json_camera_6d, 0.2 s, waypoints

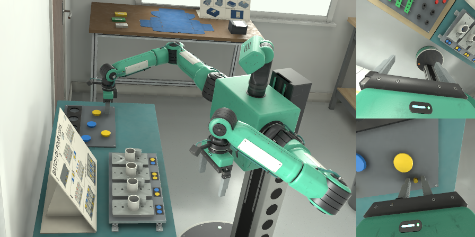R -353 -43 2355, -11 85 52, -13 -53 84, 29. L 104 190 1445, -11 85 51, -45 -50 74, 110. Camera 1228, 12 -85 -51
{"right": {"position": [-0.353, -0.043, 2.355], "rotation": [-0.986, -0.029, -0.167, -0.127, -0.528, 0.840], "gripper": 0.029}, "left": {"position": [0.104, 0.190, 1.445], "rotation": [-0.886, 0.147, -0.439, -0.449, -0.504, 0.738], "gripper": 0.110}}

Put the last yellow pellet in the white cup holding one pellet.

{"right": {"position": [-0.353, -0.043, 2.354], "rotation": [-0.985, -0.029, -0.167, -0.127, -0.528, 0.840], "gripper": 0.000}, "left": {"position": [0.103, 0.190, 1.445], "rotation": [-0.886, 0.146, -0.440, -0.449, -0.504, 0.738], "gripper": 0.110}}
